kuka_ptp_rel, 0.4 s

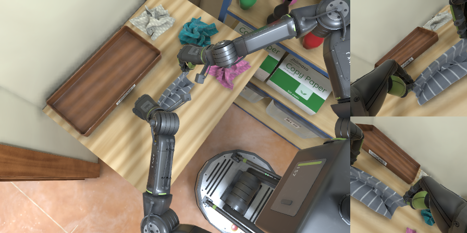R joints 106 42 -116 100 -119 51 -109, 577 -177 105, 4 5 -100, 100 3 4, 0, tips 15 42 125, 22 49 125, 5 48 126, -13 47 122, -28 49 109. L joints 66 19 -62 89 37 -80 50, 586 24 87, 2 -5 -100, -99 17 -3, 0, tips 15 -35 124, 19 -48 125, 5 -46 125, -12 -47 122, -28 -49 110. Torso joints 380. Base. Camera 375 176 933, 14 -21 -97, -81 -59 1

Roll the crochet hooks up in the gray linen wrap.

R: PTP_REL {A1 0.05, A2 0.05, A3 0.02, A4 0.21, A5 -0.06, A6 0.12, A7 0.13}
L: PTP_REL {A1 -0.04, A2 0.06, A3 0.01, A4 0.29, A5 -0.02, A6 -0.17, A7 0.14}
L: GRIP(0.2)
